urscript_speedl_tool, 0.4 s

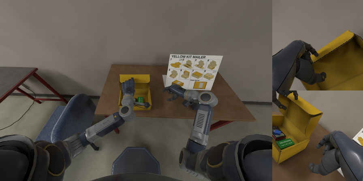R 208 514 364, -35 91 20, -43 -34 84, 31, tips 15 15 124, 15 78 126, 7 44 73, -10 40 65, -21 39 59. L -29 466 420, 0 64 76, 1 76 -64, 32, tips 15 -17 125, 16 -83 125, 6 -44 74, -10 -40 66, -22 -39 60. Base. Head 0 52. Camera 664, 0 78 62, 100 0 0

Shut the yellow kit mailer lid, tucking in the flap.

speedl(in_tool([0.110, -0.083, 0.047, -0.37, -0.19, -0.02]), a=5) # right
rq_move(199) # right
set_thumb([0.000, 0.017, -0.001]) # right
set_index([0.001, -0.022, -0.001]) # right
set_middle([0.000, 0.000, 0.000]) # right
set_ring([0.000, 0.000, 0.000]) # right
set_little([-0.002, 0.000, 0.000]) # right
speedl(in_tool([-0.002, -0.051, -0.128, 0.00, 0.00, 0.00]), a=5) # left
rq_move(176) # left
set_thumb([0.000, 0.000, 0.000]) # left
set_index([-0.003, -0.005, 0.000]) # left
set_middle([0.000, 0.000, 0.000]) # left
set_ring([0.000, 0.000, 0.000]) # left
set_little([0.000, 0.000, 0.000]) # left
set_base([0.000, 0.000, 0.000])
set_head([0.00, 0.00])
